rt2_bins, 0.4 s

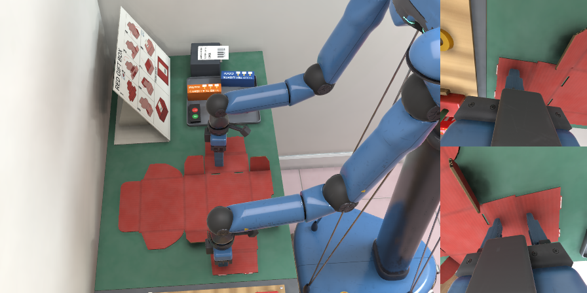R 525 -133 18, 1 9 -100, -9 -99 -9, 55. L 536 258 15, 0 0 -100, 1 -100 0, 0. Base. Camera 549 1071 1529, -1 -64 -77, -100 5 -3

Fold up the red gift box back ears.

0 129 131 128 128 128 127 107 131 131 128 128 128 127 255 128 128 128
